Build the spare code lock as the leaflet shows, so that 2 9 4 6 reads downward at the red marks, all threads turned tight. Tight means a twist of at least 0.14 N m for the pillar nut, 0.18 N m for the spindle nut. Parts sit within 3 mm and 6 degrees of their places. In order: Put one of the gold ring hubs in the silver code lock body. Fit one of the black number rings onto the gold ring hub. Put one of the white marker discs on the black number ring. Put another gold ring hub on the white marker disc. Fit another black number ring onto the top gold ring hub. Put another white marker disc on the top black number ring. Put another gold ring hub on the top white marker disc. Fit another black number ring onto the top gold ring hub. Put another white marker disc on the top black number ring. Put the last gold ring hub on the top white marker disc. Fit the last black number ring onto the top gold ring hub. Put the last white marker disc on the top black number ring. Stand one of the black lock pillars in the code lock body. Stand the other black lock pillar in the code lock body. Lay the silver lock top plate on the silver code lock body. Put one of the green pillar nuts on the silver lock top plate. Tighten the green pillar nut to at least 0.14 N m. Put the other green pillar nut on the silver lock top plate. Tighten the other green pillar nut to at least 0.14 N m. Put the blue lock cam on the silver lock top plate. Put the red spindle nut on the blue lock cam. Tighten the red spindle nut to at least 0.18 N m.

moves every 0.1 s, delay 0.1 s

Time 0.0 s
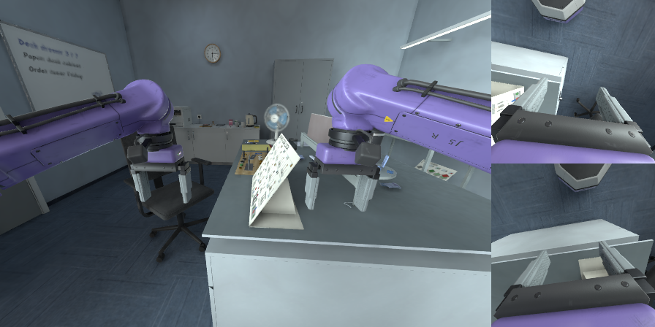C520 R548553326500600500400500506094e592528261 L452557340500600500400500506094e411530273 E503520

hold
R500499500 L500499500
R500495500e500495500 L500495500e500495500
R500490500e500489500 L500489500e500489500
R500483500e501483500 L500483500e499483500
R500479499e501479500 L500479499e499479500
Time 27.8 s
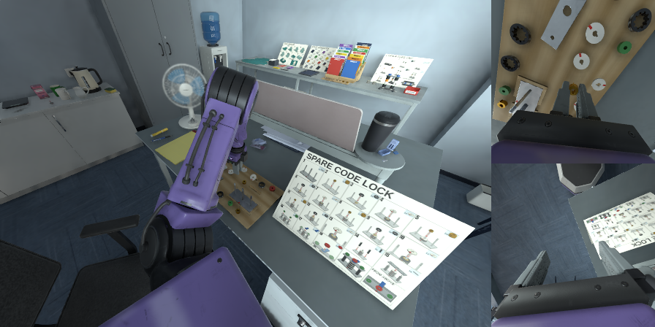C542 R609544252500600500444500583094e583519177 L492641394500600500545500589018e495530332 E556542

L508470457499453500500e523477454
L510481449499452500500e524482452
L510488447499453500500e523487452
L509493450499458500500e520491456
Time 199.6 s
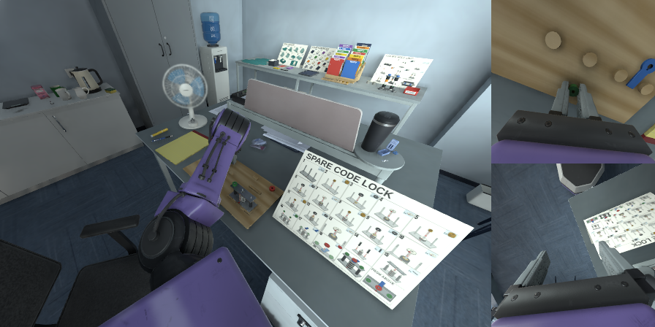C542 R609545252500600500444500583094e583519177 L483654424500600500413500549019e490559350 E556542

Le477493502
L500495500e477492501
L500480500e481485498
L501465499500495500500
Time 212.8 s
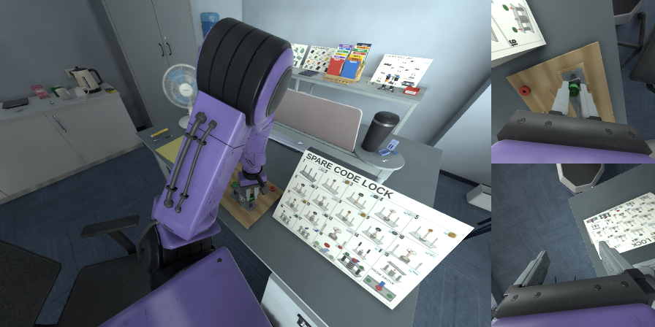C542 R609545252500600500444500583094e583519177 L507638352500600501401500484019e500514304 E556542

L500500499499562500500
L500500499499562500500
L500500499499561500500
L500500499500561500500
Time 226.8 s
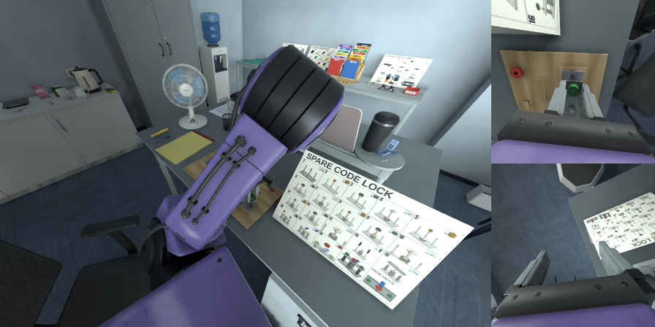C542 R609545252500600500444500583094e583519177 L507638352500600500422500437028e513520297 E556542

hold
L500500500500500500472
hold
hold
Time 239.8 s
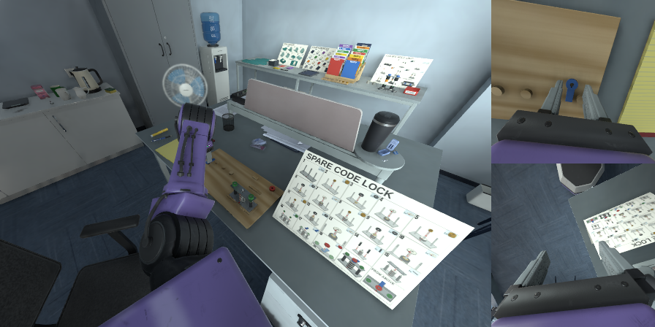C542 R609544252500600500444500583094e583519177 L449649424500600500433500574039e469555352 E556542

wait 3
L501506499e504505502
L501512499
L501514499
L500510500
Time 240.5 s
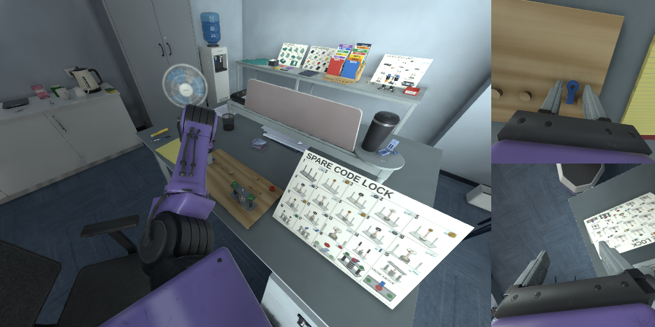C542 R609544252500600500444500583094e583519177 L449652424500600500433500574039e470557352 E556542

L500506500
hold
hold
L500500500
L500500500500500500481
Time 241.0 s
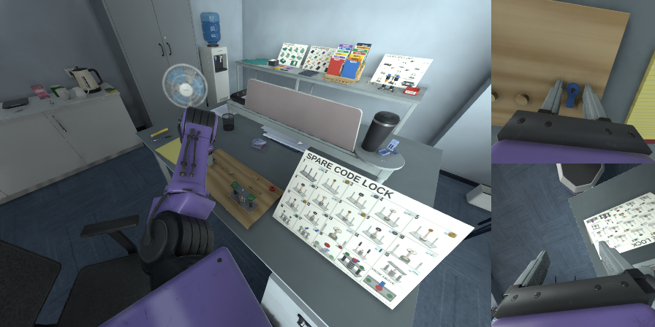C542 R609544252500600500444500583094e583519177 L449654424500600500433500574039e470558353 E556542

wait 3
L500500500500500500496
hold
hold
L500476499
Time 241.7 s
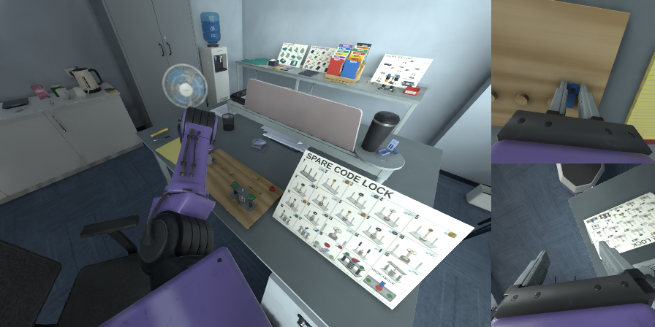C542 R609544252500600500444500583094e583519177 L449654424500600500433500574024e469559353 E556542

L501453498
L506439493500499500500
L512444483
L521457472
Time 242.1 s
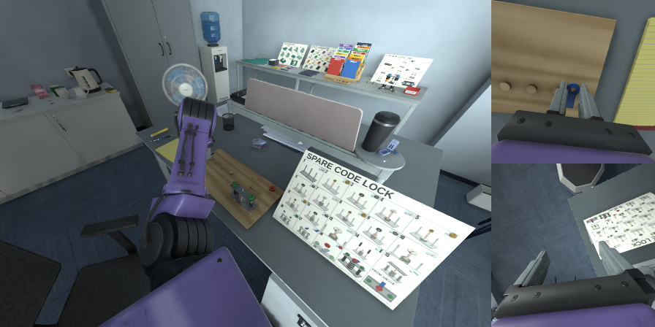C542 R609544252500600500444500583094e583519177 L450642423501600501433500574024e471549350 E556542

L528469464499499501500e528456472
L532480457e531460470
L535487454499498500500e531465468
L536493452
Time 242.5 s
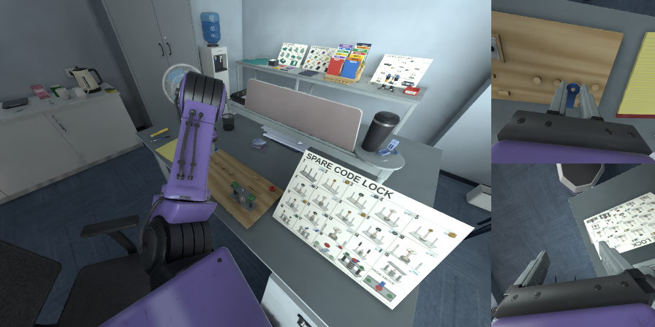C542 R609544252500600500444500583094e583519177 L459629411500600501432499573024e479533340 E556542

L537496452
L536498453499499500500
L536499453
L537500452499499500500e523484465
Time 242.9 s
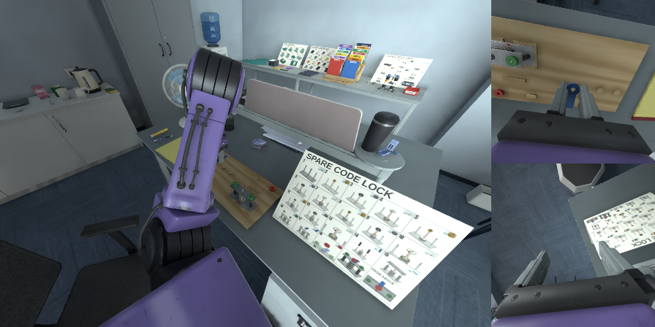C542 R609545252500600500444500583094e583519177 L472627394500600501431499572024e489523328 E556542

L537500452499499500500e523486463
L537500452e521488462
L536500453499499499500e518489462
L532500458e515491465
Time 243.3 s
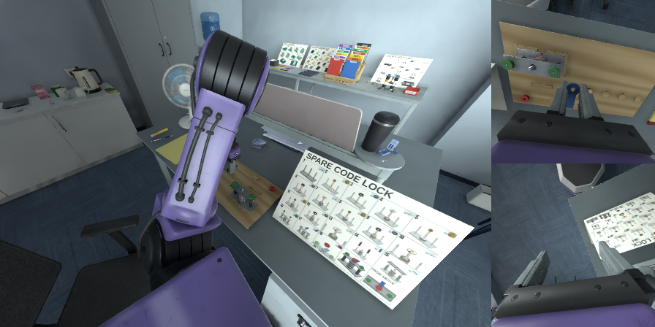C542 R609544252500600500444500583094e583519177 L487627375500600501430499571024e499516311 E556542

L527500464499499499500e512493470
L521500473499499500500e508495477
L515500480
L508500489
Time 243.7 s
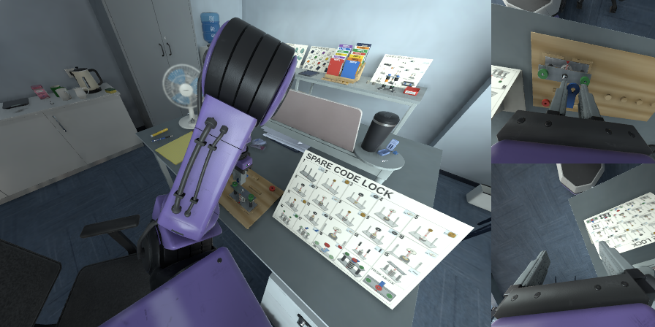C542 R609545252500600500444500583094e583519178 L496627364500600500429500570024e502515303 E556542

hold
L501500499
hold
hold
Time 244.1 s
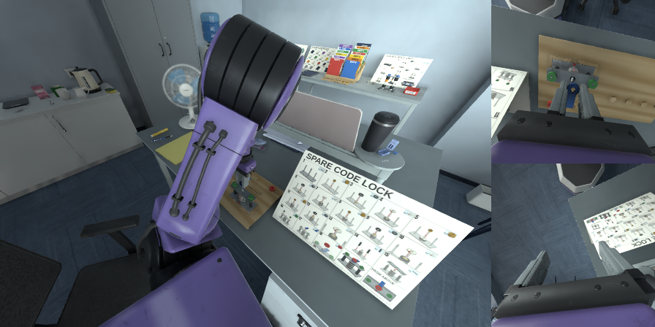C542 R609545252500600500444500583094e583519177 L498627361500600500429500570024e503514300 E556542

hold
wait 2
L500514500
L500528500
L500531500
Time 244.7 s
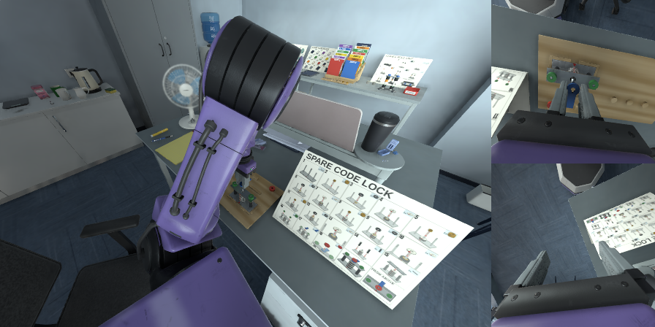C542 R609545252500600500444500583094e583519178 L498631361500600500429500570024e503515304 E556542

L500523501
L500513500
L500508499
hold
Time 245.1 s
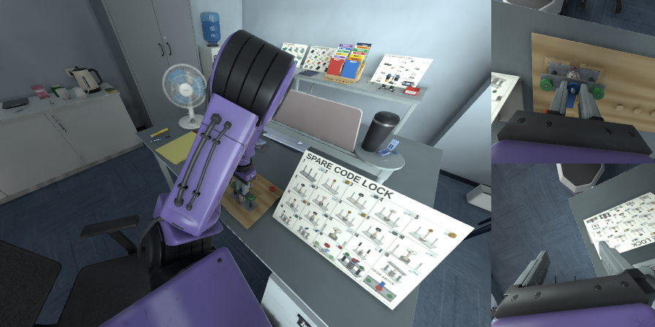C542 R609545252500600500444500583094e583519177 L498638361500600500429500570024e503517309 E556542

hold
hold
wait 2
L500501500
hold
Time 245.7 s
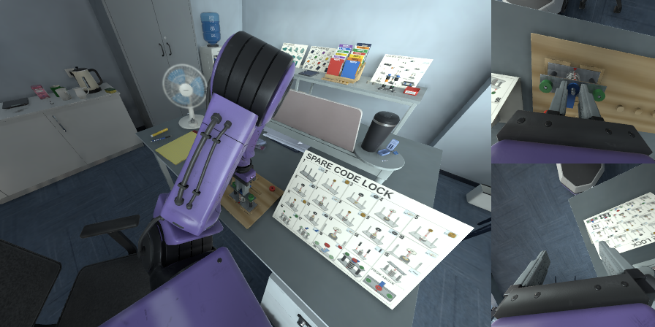C542 R609545252500600500444500583094e583519177 L498638361500600500429500570024e503518309 E556542

hold
L500501500500500500510
L500500500500500500508
hold
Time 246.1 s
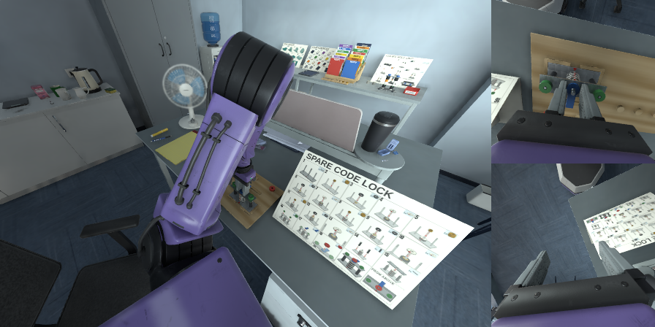C542 R609545252500600500444500583094e583519177 L498639361500600500429500570034e503518309 E556542

hold
L500500500
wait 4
L500484500
L503470502500500500509e502492476
L520472509500497500500
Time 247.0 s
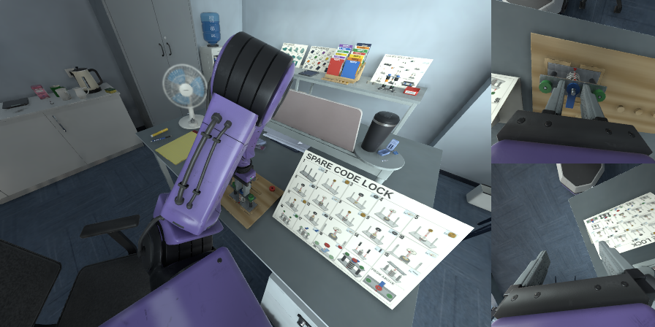C542 R609545252500600500444500583094e583519177 L498638361500600500429500570032e503517308 E556542

L539487516500493500500
L552502522500490500500
L556510525500489500500
L554516524500489500500e528527515
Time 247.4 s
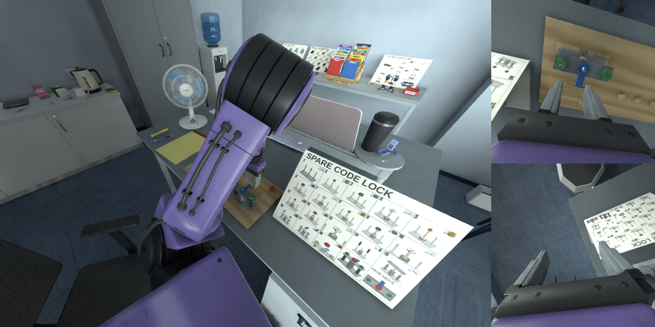C542 R609544252500600500444500583094e583519178 L509631366500600500424500565041e509519305 E556542

L550522521500490499500e527530517
L540527517500491499500
L529531512500492499500
L516528508501494499500
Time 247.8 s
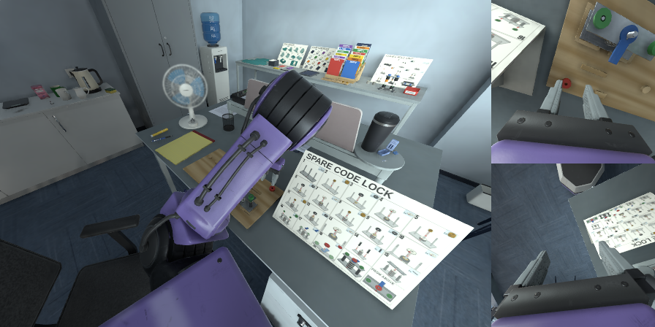C542 R609545252500600500444500583094e583519177 L528638374500600499416500555041e518530310 E556542

L508523504501496499500
L503513501
L501506500
L500501500500499500500
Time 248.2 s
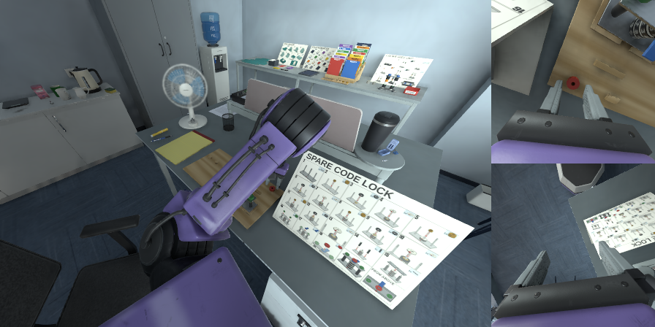C542 R609545252500600500444500583094e583519177 L532647375500600500413500550041e521536314 E556542

hold
L499500500
hold
hold
L500510500
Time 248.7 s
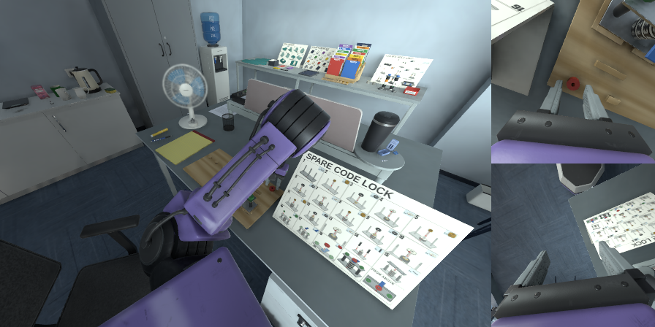C542 R609545252500600500444500583094e583519177 L532647376500600500413500549041e521536314 E556542

L500520500
L500521500
L500513500
L500505500
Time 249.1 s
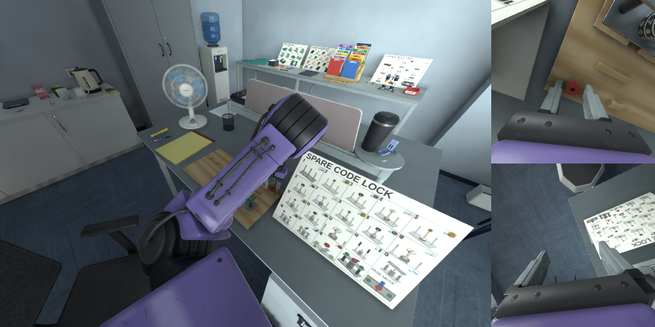C542 R609545252500600500444500583094e583519177 L532653376500600499413500549041e522539317 E556542

hold
hold
L500500500500500500460
hold
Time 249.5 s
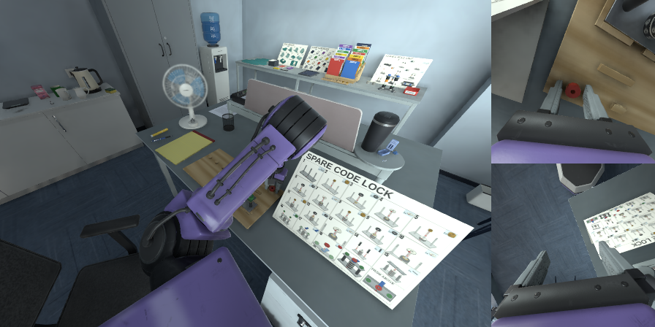C542 R609545252500600500444500583094e583519177 L532654376500600500413500549041e522539317 E556542

hold
hold
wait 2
L500480500e499490490
L499461500500499500500e496480482
